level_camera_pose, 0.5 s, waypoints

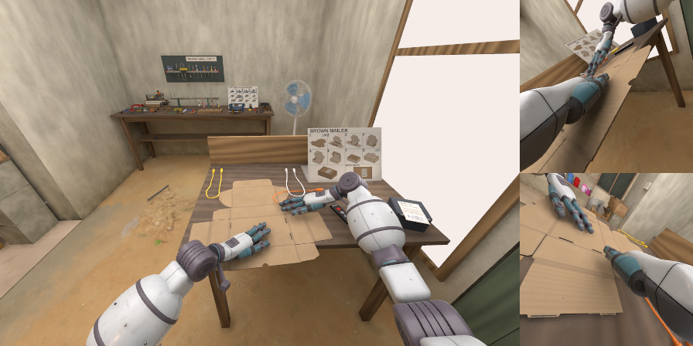R 216 620 618, -14 99 4, -94 -14 30, 33, tips 73 128 92, 38 174 124, 6 189 126. L -45 647 443, 20 95 25, -60 32 -73, 37, tips 72 -128 92, 37 -178 119, 4 -192 124. Base. Head 0 31. Camera 1413, 0 52 85, 100 0 0
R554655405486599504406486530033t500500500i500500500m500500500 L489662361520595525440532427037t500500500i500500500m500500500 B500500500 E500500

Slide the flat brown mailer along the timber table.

R554655405487599503406487530034t499500500i500506493m500499500 L484665347516597519437525426021i502512512m507517517
